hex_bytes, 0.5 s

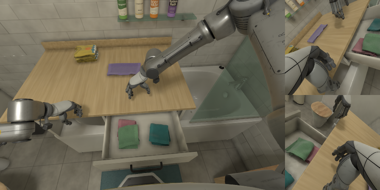R -13 567 445, 20 98 1, -98 20 -6, 87, tips 11 2 134, 25 111 135, 6 99 135, -11 99 131. L -348 592 305, -2 100 -5, -49 -5 -87, 39, tips 14 -23 135, 25 -79 135, 7 -79 135, -12 -79 131. Base. Head -5 52. Camera 1515, 0 79 61, 100 0 0

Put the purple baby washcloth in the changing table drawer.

4268B38146E580680D3D180F8327FF8008008007FF7B88008017BB8008037FD7FE8008008009EC800800800800800800800800800800800800800800800800800
